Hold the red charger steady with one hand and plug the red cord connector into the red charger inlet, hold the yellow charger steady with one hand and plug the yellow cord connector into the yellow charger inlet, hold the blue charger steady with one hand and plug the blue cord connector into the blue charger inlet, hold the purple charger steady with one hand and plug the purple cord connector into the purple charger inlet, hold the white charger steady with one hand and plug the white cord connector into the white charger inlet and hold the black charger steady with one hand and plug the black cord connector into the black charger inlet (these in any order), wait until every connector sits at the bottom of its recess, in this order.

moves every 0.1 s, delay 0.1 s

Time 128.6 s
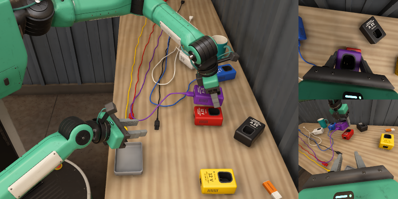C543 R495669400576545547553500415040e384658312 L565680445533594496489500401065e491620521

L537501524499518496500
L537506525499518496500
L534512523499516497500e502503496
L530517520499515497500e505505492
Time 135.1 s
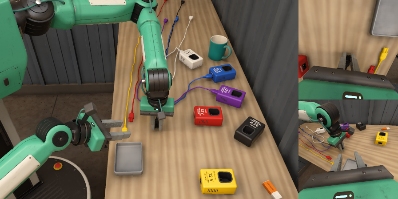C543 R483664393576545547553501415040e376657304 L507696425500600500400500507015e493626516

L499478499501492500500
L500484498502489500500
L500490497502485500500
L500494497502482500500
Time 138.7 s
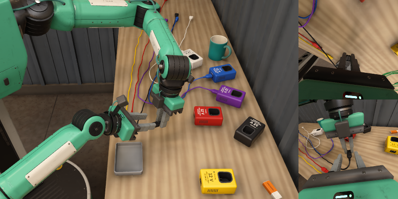C543 R502671408576545547553500415040e391659320 L510681413482598489553500415015e496629509

hold
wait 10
R500501501
R502504502501501499500
R505507504
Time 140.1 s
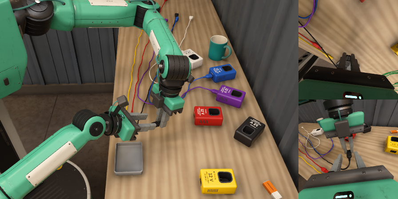C543 R502672408576545547552500415040e391660321 L510681413482598489553500415015e496629509

R507510504501501498500e504503508
R507511504e503503508
R505510504501500499500
R503506503
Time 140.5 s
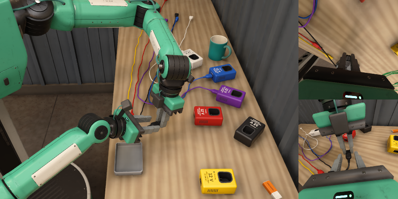C543 R506677410577543547552500415040e392662325 L510681413482598489553500415015e496629509

R501503501
R500500501
hold
hold
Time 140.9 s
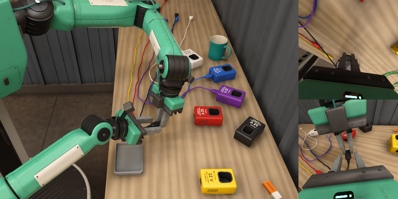C543 R507678411577542547552500415040e392662326 L510681413482598489553500415015e496629509

R498499500500500500460
hold
hold
hold
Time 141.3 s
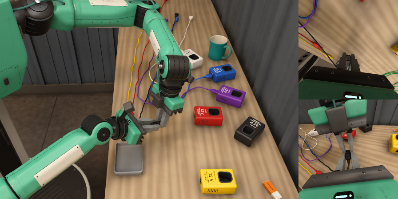C543 R506678411577543547552500415018e392662326 L510681413482598489553500415015e496629509

hold
hold
hold
L499499500500499500525
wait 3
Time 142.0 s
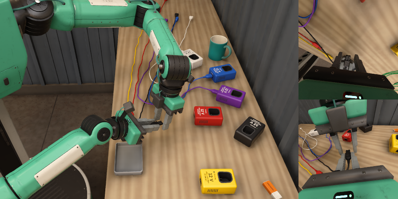C543 R506678411577543547552500415018e392662326 L510681413482598489553500415040e496629509

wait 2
L503496503
L509492506500500499540
L519490508501500498540
L528490507502499496540
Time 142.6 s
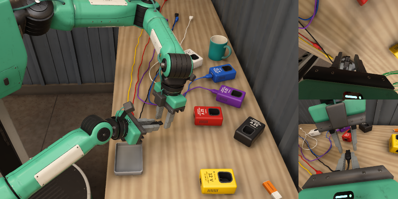C543 R506678411577543547552500415018e392662326 L513679415483598489553500415052e496628510

R495499501500498500500 L535494503505497492527
R490499502500495500500 L540499499508496489500
R483498504499492500500 L542503495509496487500
R478498506499489501500 L544504494510495485500
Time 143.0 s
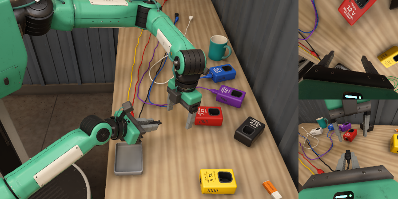C543 R504678412575543551556500417018e391660322 L530678416495600497557501418090e499629503

R476498507499487502500 L544504494510495485500
R476499507499487502500 L544504494511495485500e510501469
R480499505499490501500 L544504494511495485500
R487499503500493500500e505479491 L544502494511495486500
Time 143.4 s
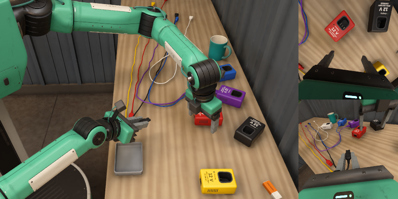C543 R495678414564545562570500428018e392650315 L549680413516598513563501422090e503630490

R493499502500496500500e504485495 L543503494511495486500
L542503494511495486500
L541502494512495486500
L538501494511496488500
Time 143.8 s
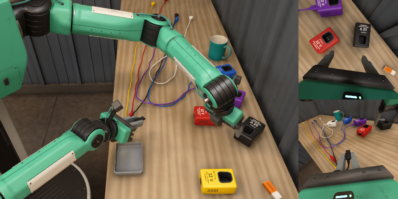C543 R492678415561545565573500432018e393647313 L569682411532589531569501428090e506630473

L527500495508497491500
L518499497505498493500
L508499499
L501498500501500498500
